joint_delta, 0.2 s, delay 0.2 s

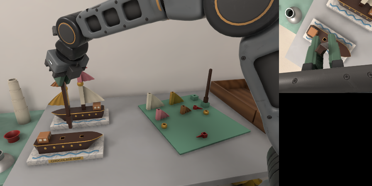R joints -50 22 83 -11 37 -162, 460 449 1049, 48 40 -78, 63 -78 -2, 13. Torso joints 412. Base. Camera -105 317 1240, 89 -17 -41, -19 -98 0

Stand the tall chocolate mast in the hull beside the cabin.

R476527503492454499496 B500500500
